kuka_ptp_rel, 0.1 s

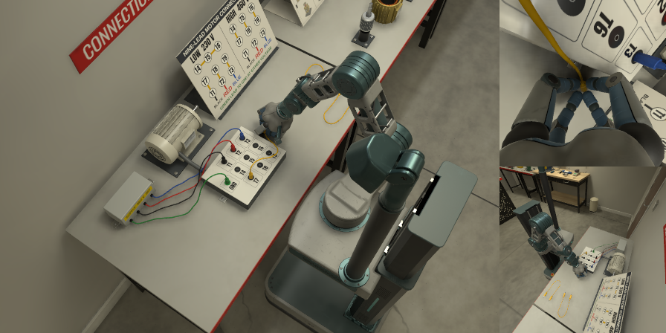R joints 98 -95 24 128 -5 2 15, 453 -156 24, 43 7 -90, 87 -30 40, 12, tips 0 -19 157, 21 0 157, 0 12 154, -13 0 154. Torso joints 580. Base. Camera -76 613 1539, 29 -36 -89, -83 -55 -5

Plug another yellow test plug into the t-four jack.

PTP_REL {A1 -0.60, A2 1.18, A3 -1.47, A4 -1.02, A5 -0.07, A6 3.34, A7 1.40}
GRIP(10.7)
